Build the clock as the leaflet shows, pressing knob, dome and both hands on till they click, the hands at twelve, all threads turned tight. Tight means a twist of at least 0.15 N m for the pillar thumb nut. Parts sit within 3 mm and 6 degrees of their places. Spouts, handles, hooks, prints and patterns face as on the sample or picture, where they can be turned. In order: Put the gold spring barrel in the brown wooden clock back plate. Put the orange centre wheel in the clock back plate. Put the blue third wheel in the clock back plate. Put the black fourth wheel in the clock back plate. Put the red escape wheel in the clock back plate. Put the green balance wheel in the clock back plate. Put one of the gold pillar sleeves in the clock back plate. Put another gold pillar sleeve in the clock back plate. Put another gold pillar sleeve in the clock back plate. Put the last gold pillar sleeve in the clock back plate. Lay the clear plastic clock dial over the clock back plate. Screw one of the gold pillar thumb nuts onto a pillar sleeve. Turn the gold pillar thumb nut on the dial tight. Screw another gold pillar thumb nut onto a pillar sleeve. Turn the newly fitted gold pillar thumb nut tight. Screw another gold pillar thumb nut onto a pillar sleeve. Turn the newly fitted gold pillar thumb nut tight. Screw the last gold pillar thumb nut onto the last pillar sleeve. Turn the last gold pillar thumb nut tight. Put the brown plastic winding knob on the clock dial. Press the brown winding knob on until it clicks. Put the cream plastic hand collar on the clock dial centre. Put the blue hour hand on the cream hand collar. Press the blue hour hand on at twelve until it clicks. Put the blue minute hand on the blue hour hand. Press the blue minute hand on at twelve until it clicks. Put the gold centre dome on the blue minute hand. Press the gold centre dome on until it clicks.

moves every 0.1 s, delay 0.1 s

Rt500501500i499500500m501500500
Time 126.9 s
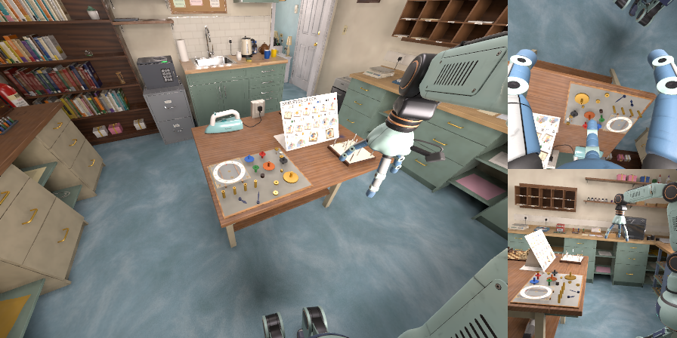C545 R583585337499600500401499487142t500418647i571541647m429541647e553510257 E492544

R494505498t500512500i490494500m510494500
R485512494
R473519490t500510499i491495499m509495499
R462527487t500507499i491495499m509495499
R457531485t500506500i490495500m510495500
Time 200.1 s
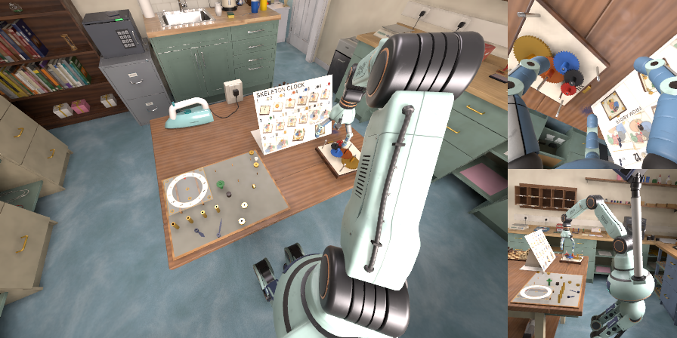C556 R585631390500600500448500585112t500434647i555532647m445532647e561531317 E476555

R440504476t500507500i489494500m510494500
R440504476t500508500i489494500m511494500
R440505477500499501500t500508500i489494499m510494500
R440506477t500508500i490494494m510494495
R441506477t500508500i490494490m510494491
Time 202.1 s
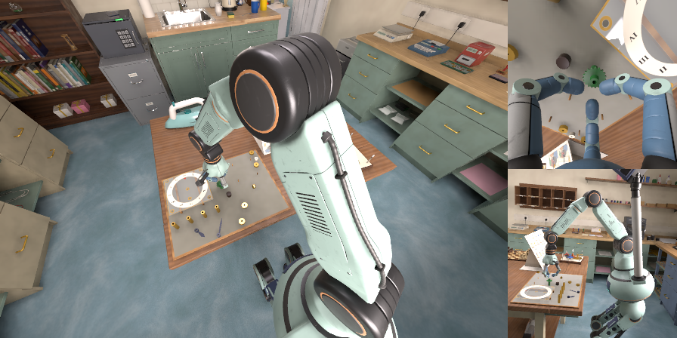C556 R465651343501600500447501585022t500480632i517509632m483509632e509527300 E476555

hold
hold
R500505500t500505500i496498500m504498500
R500511500
R500513500t500505500i495498500m504498500
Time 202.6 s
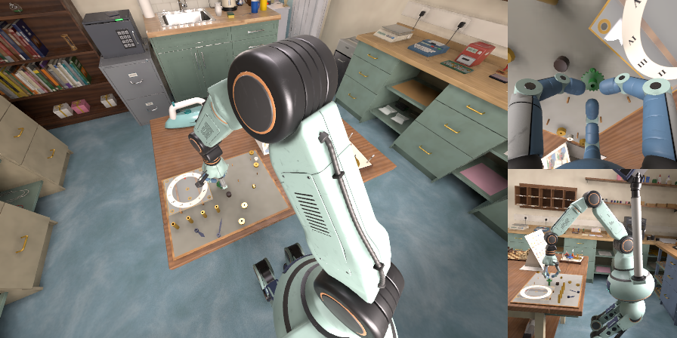C556 R464653343500600500447500585019t500483633i516508633m484509632e508528300 E476555

R500511500t500504500i496498500m504498500
R500506500t500504500i496498500m504498500
R500503500t500504500i496498500m504498500
Rt500500499i499499499m501499499
Rt500501498i496498497m504498497
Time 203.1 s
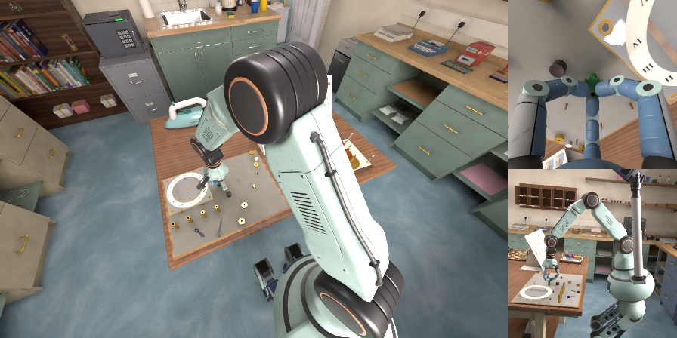C556 R464656343500600500447500585009t500488633i511507633m489507633e507530302 E476555

Rt500503497i493496495m506496495
Rt500505497i493496495m507497495
R500499500m506497496
R500496500t500504498
R500491500
R500483500
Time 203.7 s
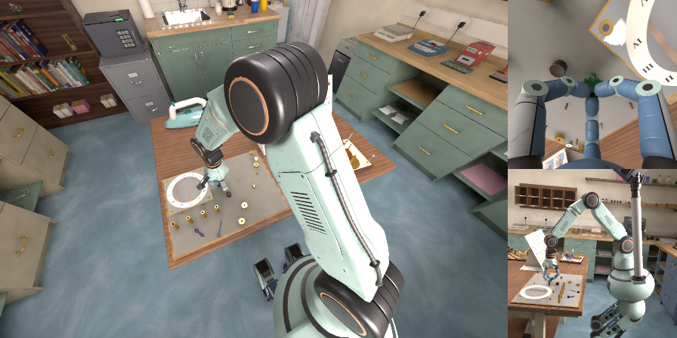C556 R464656343500600500447500585008t500488632i510506632m489506632e507530302 E476555

R503476501
R517473507500498500500
R533473514500496500500
R547479519500494500500
R555487521500493499500
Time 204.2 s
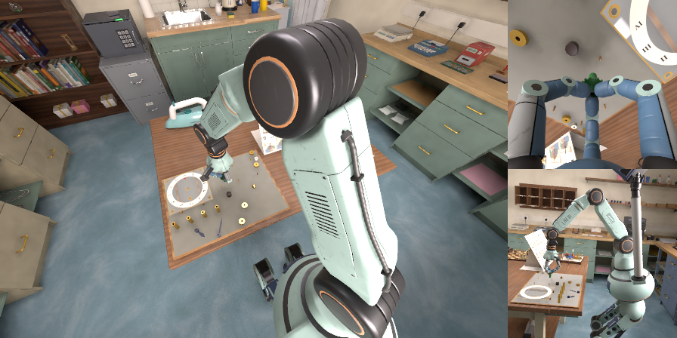C556 R474642347499600500443499582008t500488632i510506632m489506632e518521297 E476555

R558491522500492499500
R557493522499490499500
R558494522499489499500
R559494523500489499500
R559495522500488499500
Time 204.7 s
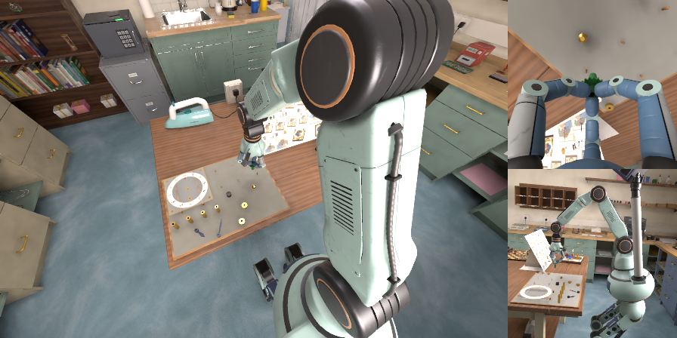C556 R502638357500600499431500572008t500488632i510506632m489506632e528518298 E476555

R558496522500488499500
R557497523500488499500
R558497523500487499500
R559497523501487499500
R558497522500487499500
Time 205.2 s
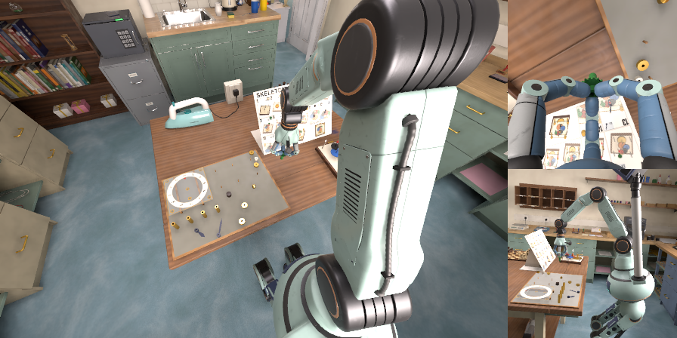C556 R535636370499600499416500554008t500488632i510506632m489506632e539519302 E476555

R558498523500487499500
R558498523500487500500
R559499523500487499500
R559499523500488499500
R558500523500489499500
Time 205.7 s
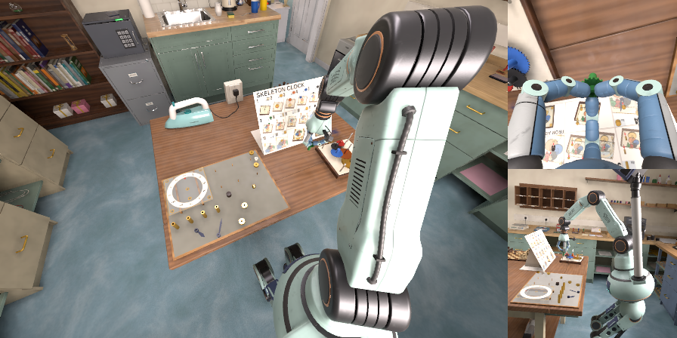C556 R567634382499600499405500532008t500488632i510506632m489506632e551525311 E476555

R558501522501490499500
R559501522501490500500
R557502522500491500500
R555505522500493499500
R551507520501494499500
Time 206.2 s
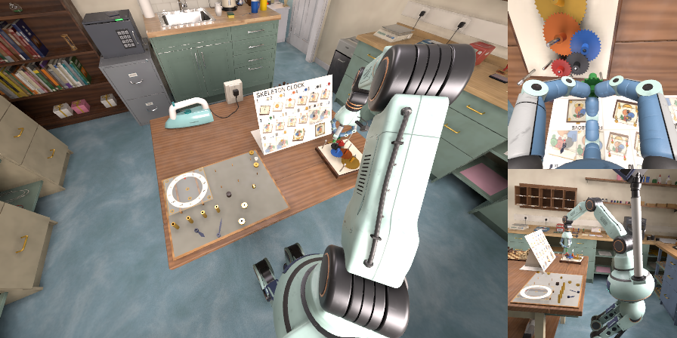C556 R599635394499600499401499513008t500488632i510506632m489506632e567537321 E476555

R537510514501496499500
R521513508
R509509504
hold
hold
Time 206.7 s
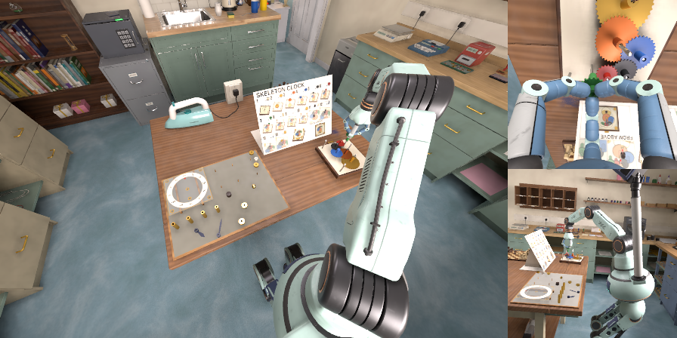C556 R616640400500600500400500507008t500488632i510506632m489506632e578550327 E476555

hold
hold
R500499499
R500500499
R500502500
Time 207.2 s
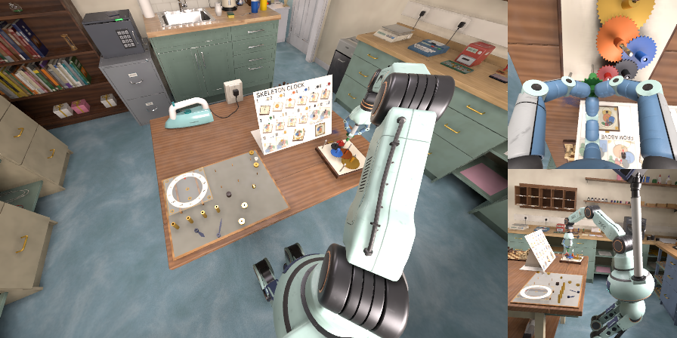C556 R616640400500600500400500507008t500488632i510506632m489506632e578550327 E476555

R499504502
R499505501
R500504500
Ri494495495m506498497
R500501500
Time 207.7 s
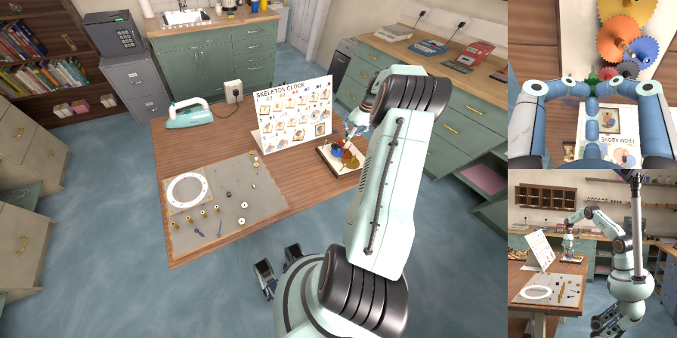C556 R616642400500600500400500507008t500488632i510506632m489506632e578550327 E476555

hold
hold
R500508500
R500517500
R500519500
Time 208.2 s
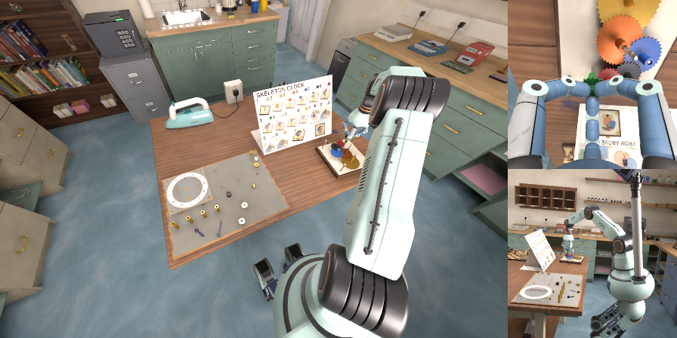C555 R616644400500600500400500507007t500488632i511505632m490506632e578551328 E476555

R500516500
R499513499
R499510499
hold
R499502500
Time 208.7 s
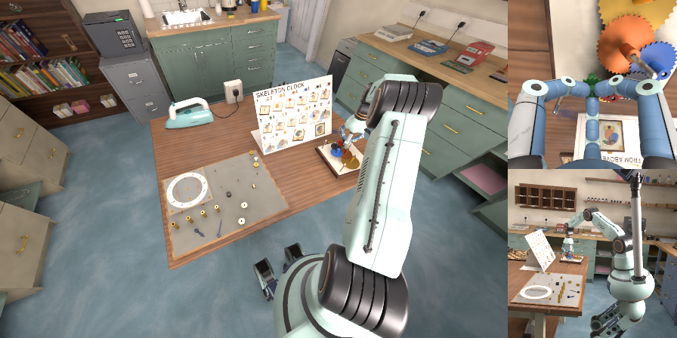C556 R616652400500600500400500507008t500488632i511505632m490506632e578554329 E476555

hold
Ri493497496m505497497
Rt500503498i495498497m504498498
R500501500500498500500t500501499i498499499m501499499
R500500500500497500500t500499500i501500500m499501500
Rt500497500i503501500m497502500
Rt500497500i503501500
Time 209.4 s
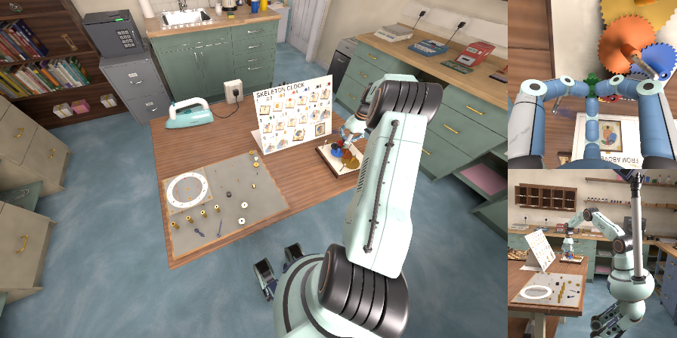C556 R616652400500600500400500505011t500486632i512505632m488506632e579554329 E476555

Ri502501500
hold
R499498500t500494500i505504500m495503500
R496489498
R490480494t500496501i504504501m495503501
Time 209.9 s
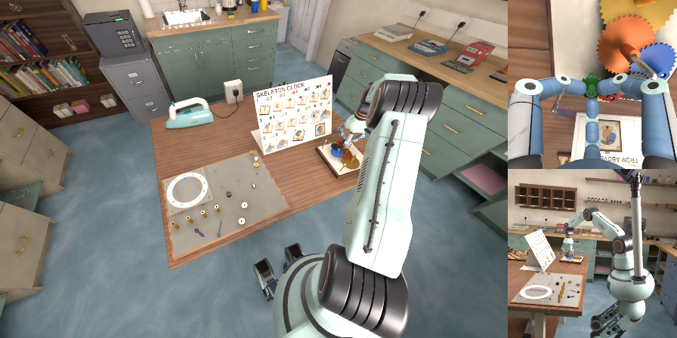C556 R616651400500600500400500505020t500481632i516508632m485509632e578554329 E476555

R473480485t500498501
R455486475
R446492469
R445495468
R445496469
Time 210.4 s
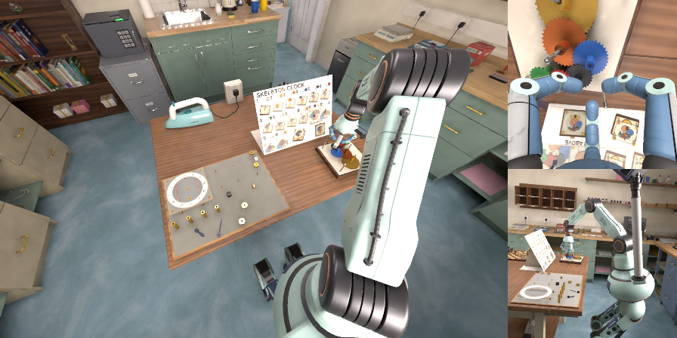C556 R595643389501600501400501505027t500478633i519511633m481511632e567537321 E476555

R445497469
R444498468
R445499469
R443500468
R444500469
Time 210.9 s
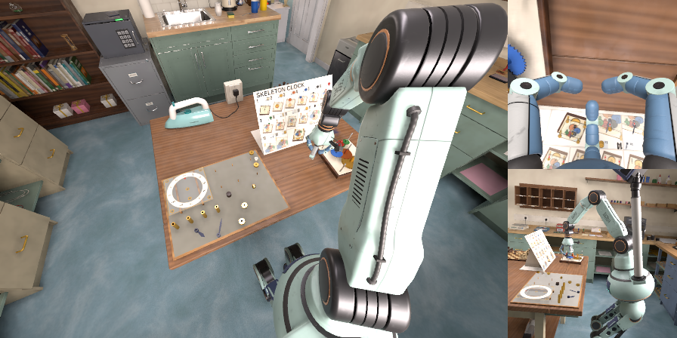C556 R565642372501600501400501505027t500478633i519511633m481511633e551523309 E476555

R444500469
R445501469
R443501468
R444501469
R444502469
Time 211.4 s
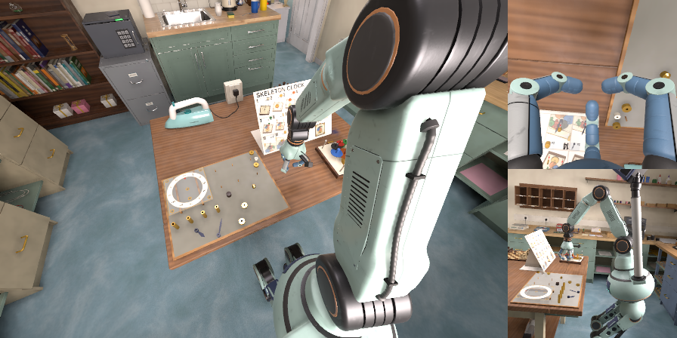C556 R534643354501600500400501505027t500478633i519511633m481511633e539516297 E476555

R444502469
R444503469
R445503469500500502500
R444504469
R443504469
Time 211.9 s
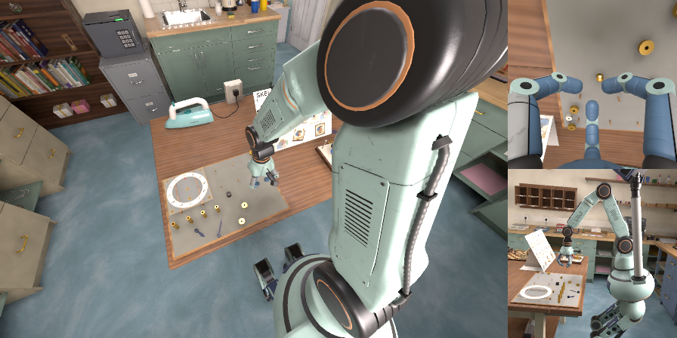C556 R503644337501600501400501505027t500478633i519511633m481511633e530514290 E476555

R444505470
R444506470
R446508471
R448510472
R460511479
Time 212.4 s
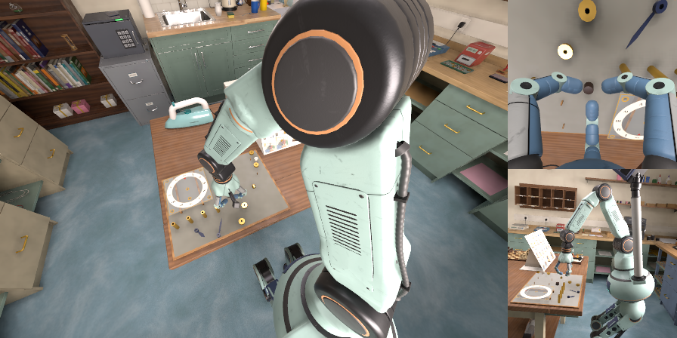C556 R471648319501600501400501505027t500478633i519511633m481511633e515517288 E476555

R475510487
R487506494
hold
hold
hold
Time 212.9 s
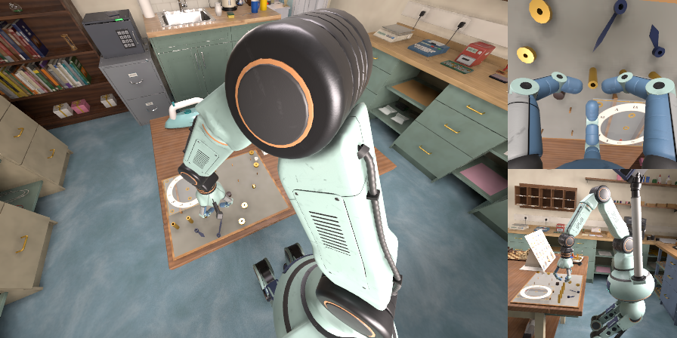C556 R464651315500600500400500505027t500478633i519511633m481511633e510520288 E476555

R499507500t500506500i495498500m504498500
R499513500
R499515500t500506500i495497500m504498500
R500513500t500504500i495497500m504498500
R500508500t500504500i496497500m504498500
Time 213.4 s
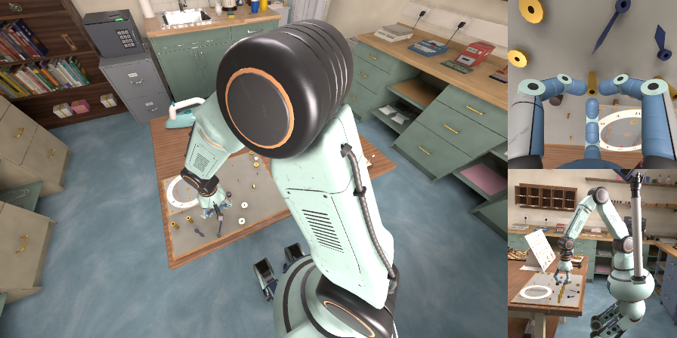C556 R464656315500600500400500505017t500484633i514508633m485509633e508522290 E476555

R500503500t500504500i495497500m504498500
R500501500t500504500i495497500m504497500
Rt500501499i498499499m502499499
Rt500502497i496497496m504497496
Rt500504496i494496494m507496494
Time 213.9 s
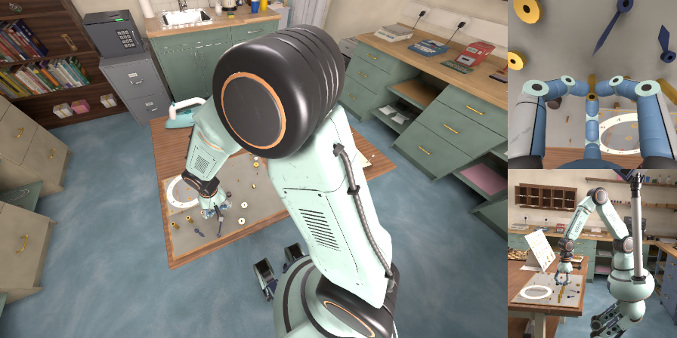C556 R464657316500600500400500505010t500487633i510506634m488507633e506523291 E476555

Rt500505496i493496494
Rt500505497i494496495
R500497500
R500493500
R500486500
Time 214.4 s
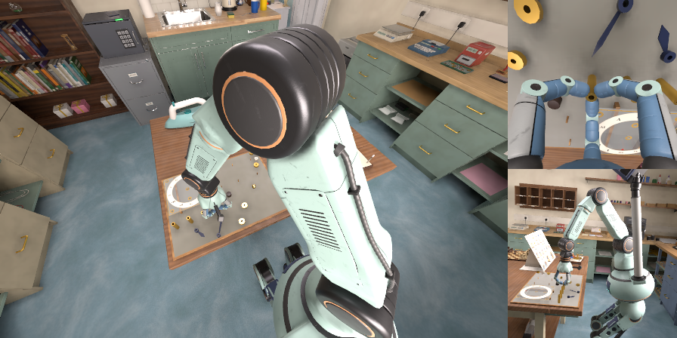C556 R464657315500600500400500505008t500487632i510506632m488506632e507523291 E476555

R501478500
R510473506500499500500
R526473516500497500500
R541477525500496500500
R551483530500495499500
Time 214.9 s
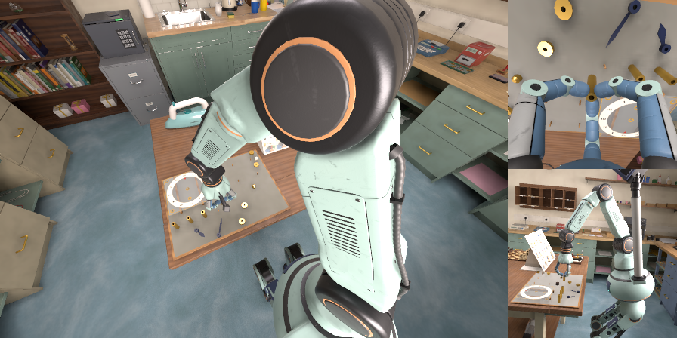C555 R471644320499600500400499502008t500487632i510506632m488506632e516517287 E476555

R554489532500494499500
R554492533500494499500
R556493533500493499500
R556493532500492499500
R556494533500492499500
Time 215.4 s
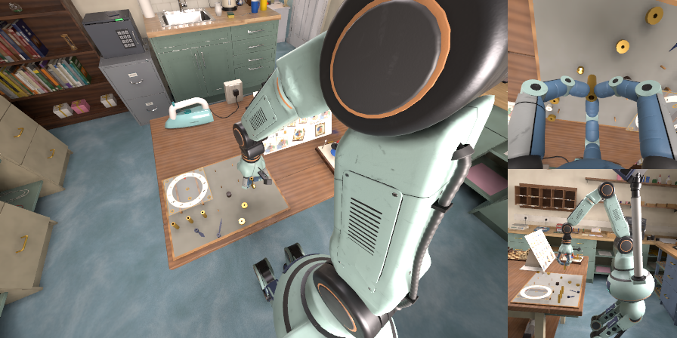C556 R501638337499600500400499490008t500487632i510506632m488506632e530512286 E476555

R555494533500491499500
R555495533500491499500
R557495534501491499500
R556496534501490499500
R555496533500490498500
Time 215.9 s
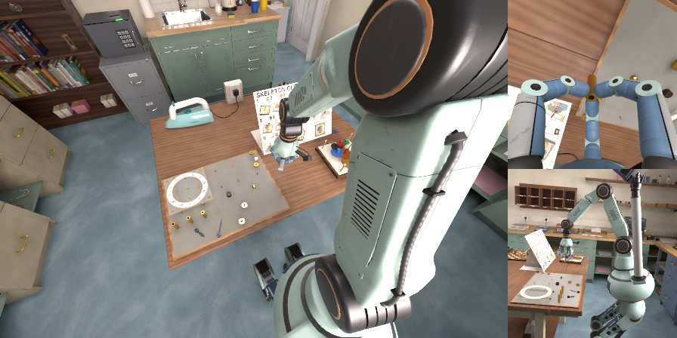C556 R531635355499600500404499474008t500487632i510506632m488506632e538513291 E476555

R557496534500490498500i495495496
R555497533500491499500
R555498533500491499500
R557498534501490499500
R556497534501491499500
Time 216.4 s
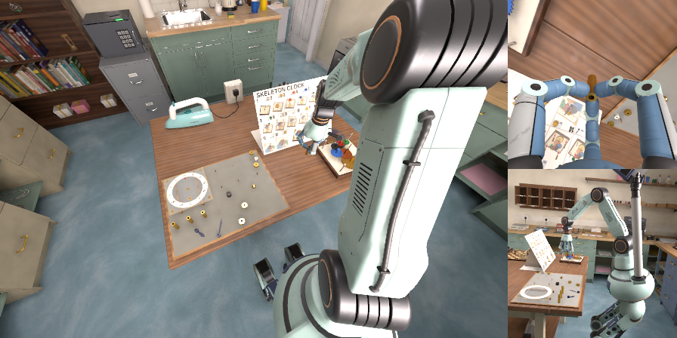C556 R561633372499600499410499456008t500487632i510505632m488506632e547519303 E476555

R556498533500491499500
R556499533500492499500
R556499534500492500500
R555499533501493500500
R556500533501493499500
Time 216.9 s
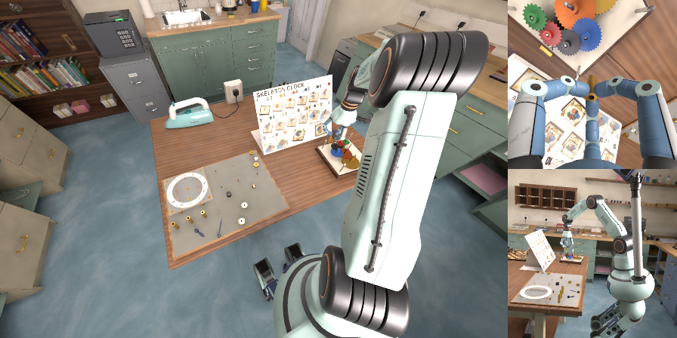C556 R592631390499600499418499442008t500487632i510505632m488506632e562531316 E476555

R556502534501494499500
R555504534500495499500
R549507529500496499500
R537513522501497500500
R522512514
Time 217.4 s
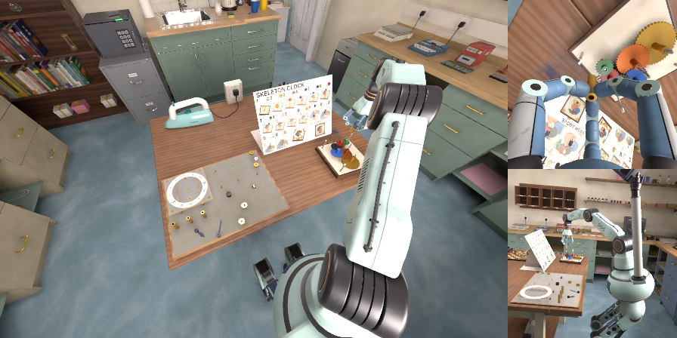C556 R620634406500600499425499434008t500487632i510505632m488506632e580556330 E476555

R509506506
hold
hold
hold
R501500500
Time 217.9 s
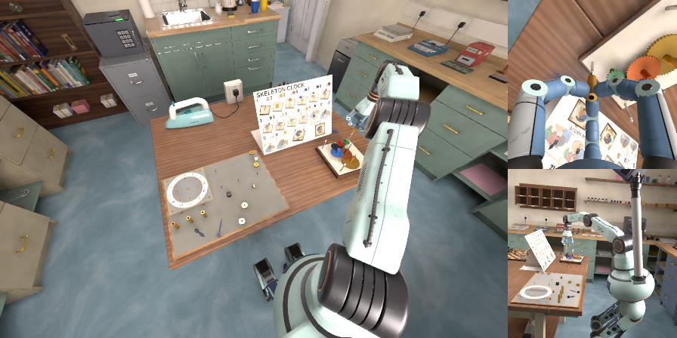C556 R624636409500600500425500434008t500487632i510505632m488506632e585566332 E476555

R502500499
R500502500
R498504501
R498505500i495496496m505496496
R500504500
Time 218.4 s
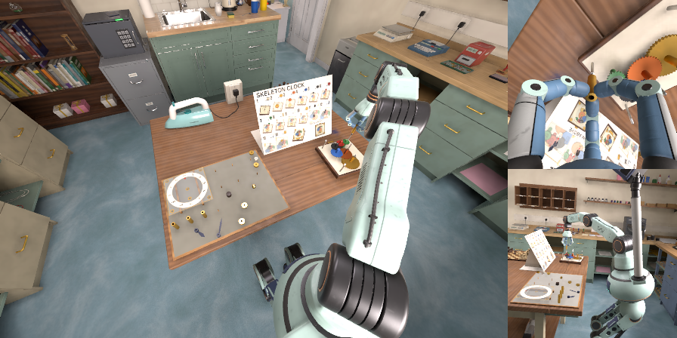C556 R624637409500600500425500434008t500487632i510505632m488506632e585566332 E476555

hold
hold
hold
R500509500
R500518500
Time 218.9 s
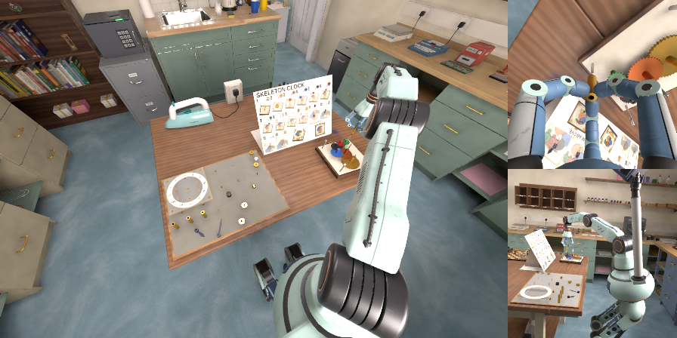C556 R625638409500600500425500434008t500487632i510505632m488506632e585566332 E476555

R499524500
R499523500
R500520500
R500514500
R500510501
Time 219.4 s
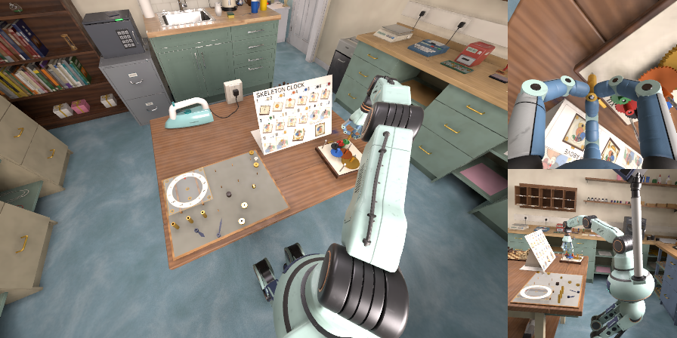C556 R624650409500600500425500434008t500487632i510505632m488506631e585570334 E476555

R499508501
hold
R500502500
hold
hold
R500500500500498500500t500502499i497498499m502498499
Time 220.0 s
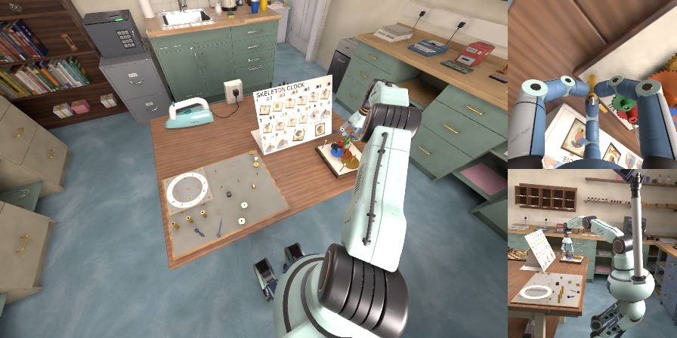C555 R624653409500600500425500434008t500487632i510505632m489506631e585571334 E476555

R500500500500497500500t500500501i499500500m501500500
R500500501t500498500i502501500m498501500
Rt500496500i504502500m496502500
Rt500495499i504502499
R500500500
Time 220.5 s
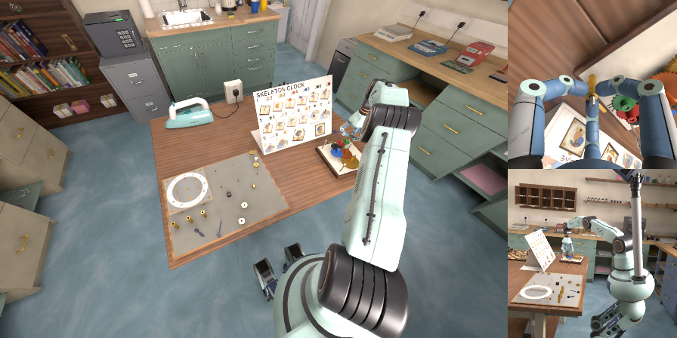C556 R624652409500600500427500432013t500485632i512507632m487507631e585571334 E476555

Rt500498500i503502500m499501500
R500497500t500497501i504503501m497502501
R500486500t500497501m497502501
R497474498
R483468490m498501500
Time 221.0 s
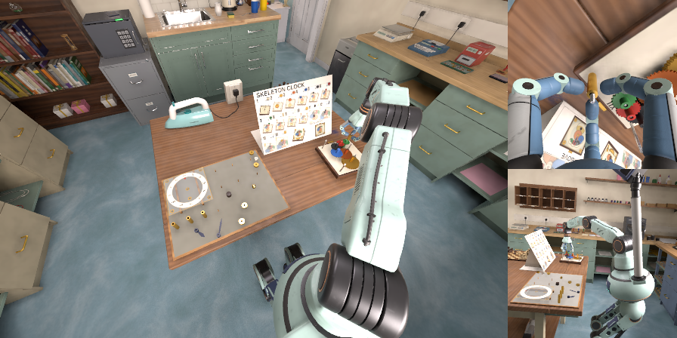C556 R624650409500600500427500432024t500480633i518510632m483510632e585570334 E476555

R467468481t500499500m499501500
R454476473
R447486469
R444492467
R444496467499499500500
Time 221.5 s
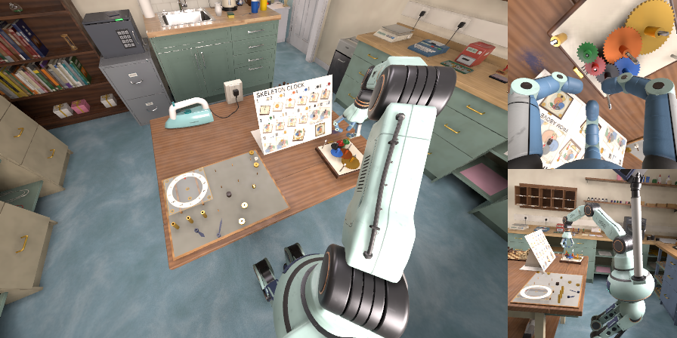C556 R605636398500600501427501432027t500478633i518511633m481511632e571543324 E476555

R442497466
R443498467
R443499466
R444500467
R443500467
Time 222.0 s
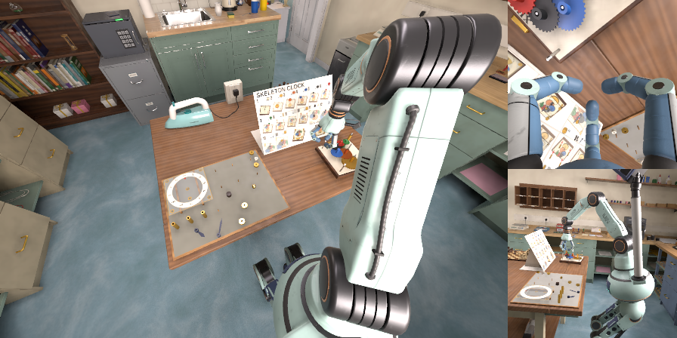C556 R571635379501600501427501432027t500478633i518511633m481511632e551522308 E476555

R444500467
R444501467
R444502468
R443503468
R444503468
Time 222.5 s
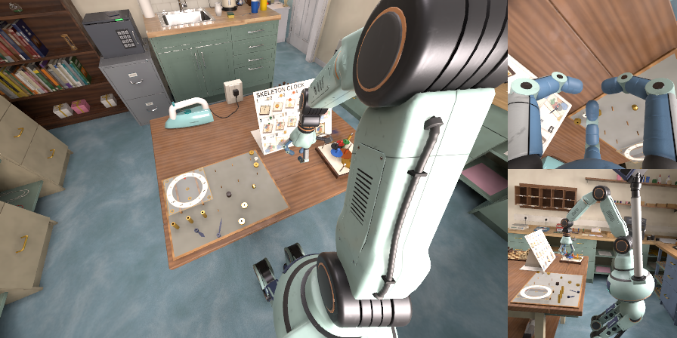C556 R543635362501600500427501432027t500478633i518511633m481511632e542515297 E476555

R444503468
R444504468500499501500
R442504468
R444505469
R444506468
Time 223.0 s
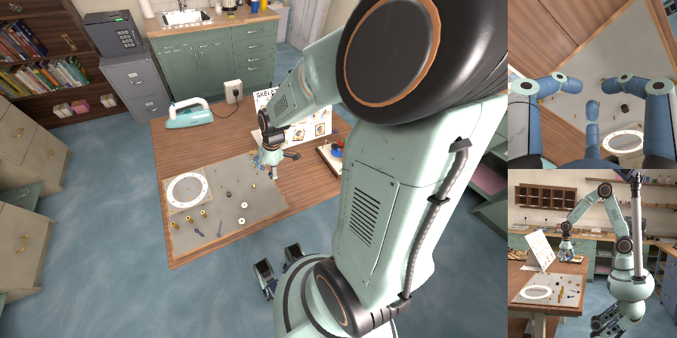C556 R512637345501600501427501431027t500478633i518511633m481511632e533512288 E476555

R443506468
R442507467
R442509468
R443510469
R443511468
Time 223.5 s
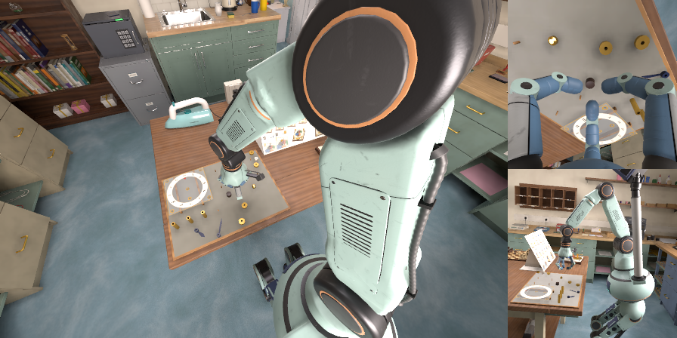C556 R481641327501600500427501431027t500478633i518511633m481511632e523514286 E476555

R445514469500500502500
R449516472
R462517479
R476516487
R488511495
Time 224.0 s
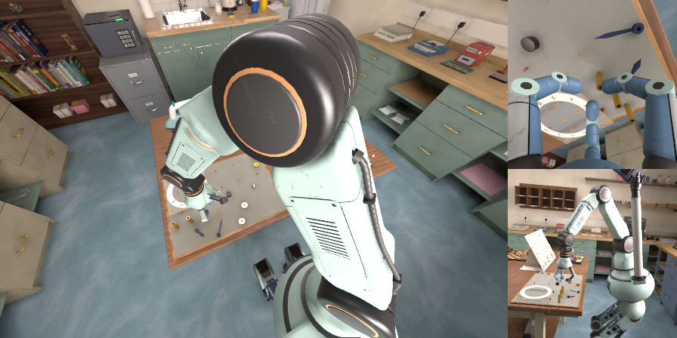C555 R454648312501600501427501431027t500478633i518511633m481511632e507521286 E476555

R496504499
hold
hold
R500506501t500506500i496497500m504498500
R501512501
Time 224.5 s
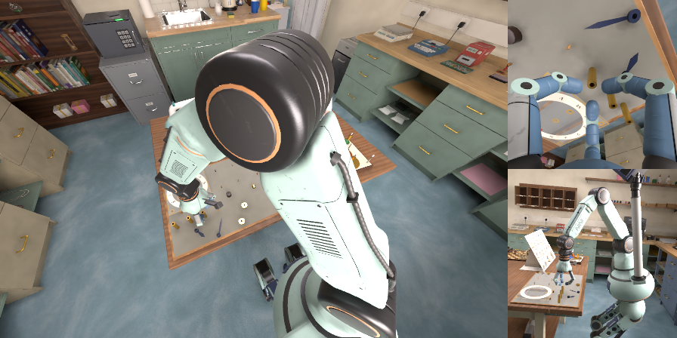C556 R451651310500600500427500431027t500478633i518511633m481511632e503523287 E476555

R501515500i495497500m504498500
R500513500t500504500i495498500m504497500
R500508500t500504500i495498500m504497500
R500503500t500504500i495498500m504497500
R500501500t500504500i495497500m504498500
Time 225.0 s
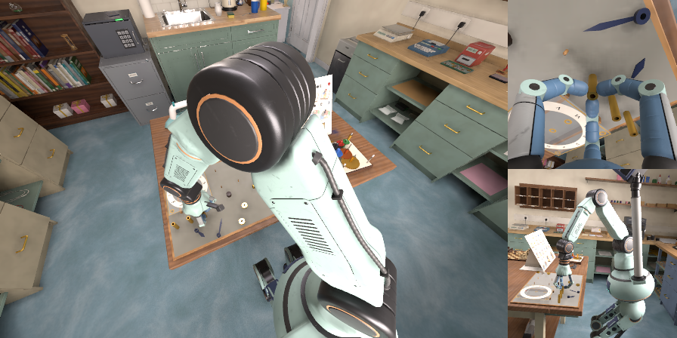C556 R451657310500600500427500431012t500486633i512507633m487507633e500526289 E476555

Rt500501499i498499498m502499499
Rt500502497i496497496m505498496
Rt500504496i494496494m507496494
hold
hold
